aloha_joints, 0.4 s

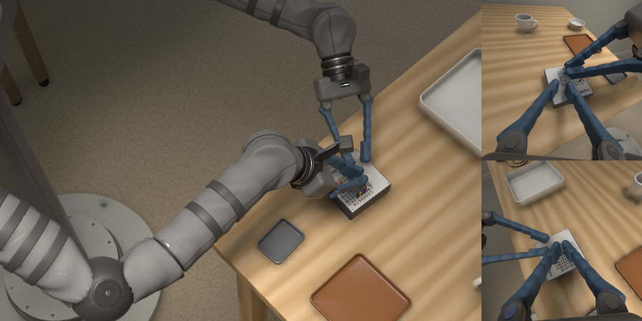R joints 54 26 -64 82 -163 62 17, 727 -79 65, 66 27 -71, 38 -93 0, 3. L joints 58 8 -52 37 -96 64 -93, 730 -30 53, 24 -81 -54, -96 -28 0, 14. Camera 564 -750 1315, -4 49 -87, 100 4 -2
[1.011, 0.139, -0.909, 0.642, -1.675, 1.110, -1.615, 0.11, 0.934, 0.453, -1.121, 1.437, -2.838, 1.077, 0.289, 0.02]

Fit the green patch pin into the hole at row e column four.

[1.006, 0.124, -0.912, 0.601, -1.677, 1.110, -1.637, 0.11, 0.922, 0.443, -1.121, 1.411, -2.836, 1.054, 0.287, 0.00]
